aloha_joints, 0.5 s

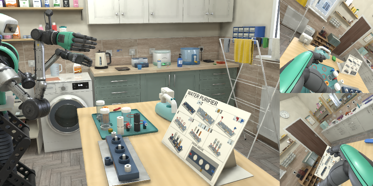R joints 35 33 28 136 8 -99 92, 423 -466 522, 98 5 -20, 5 -100 -1, 96, tips 15 -12 123, 21 106 124, 4 106 125, -13 107 122, -28 104 102. L joints 29 39 -9 118 76 -58 67, 495 97 365, 1 -96 -27, -100 -4 8, 96, tips 15 12 123, 21 -106 124, 4 -106 125, -13 -107 122, -28 -104 102. Torso joints 336. Base. Camera 153 -1611 570, 39 89 -24, 91 -41 -2
[0.504, 0.678, -0.154, 2.067, 1.329, -1.014, 1.167, 1.00, 0.015, 0.012, 0.123, 0.021, -0.106, 0.124, 0.004, -0.106, 0.125, -0.013, -0.107, 0.122, -0.028, -0.104, 0.102, 0.618, 0.570, 0.493, 2.377, 0.139, -1.732, 1.605, 1.00, 0.015, -0.012, 0.123, 0.021, 0.106, 0.124, 0.004, 0.106, 0.125, -0.013, 0.107, 0.122, -0.028, 0.104, 0.102, 0.336, 0.000, 0.000, 0.000]

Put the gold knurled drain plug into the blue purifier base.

[0.507, 0.677, -0.156, 2.064, 1.328, -1.014, 1.167, 1.00, 0.015, 0.012, 0.123, 0.021, -0.106, 0.124, 0.004, -0.106, 0.125, -0.013, -0.107, 0.122, -0.028, -0.104, 0.102, 0.619, 0.570, 0.491, 2.374, 0.138, -1.731, 1.606, 1.00, 0.015, -0.012, 0.123, 0.021, 0.106, 0.124, 0.004, 0.106, 0.125, -0.013, 0.107, 0.122, -0.028, 0.104, 0.102, 0.336, -0.022, -0.099, 0.291]
